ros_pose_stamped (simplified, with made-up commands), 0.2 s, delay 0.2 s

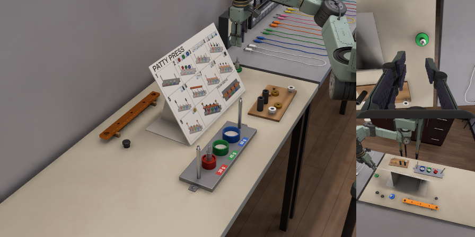R 704 -185 1016, 0 1 -100, -8 -100 -1, 35. Base. Camera 51 1339 1756, 44 -70 -56, -86 -51 -4
pose: {position: {x: 0.7043, y: -0.1852, z: 1.0158}, orientation: {x: -0.999, y: 0.041, z: 0.001, w: 0.003}}
gripper: {position: 0.0353}
base: {forward: 0.0000, left: 0.0000, turn_left: 0.000}

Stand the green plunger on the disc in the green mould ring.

pose: {position: {x: 0.7173, y: -0.2053, z: 0.9572}, orientation: {x: -0.999, y: 0.044, z: -0.003, w: 0.001}}
base: {forward: -0.0001, left: 0.0000, turn_left: 0.000}
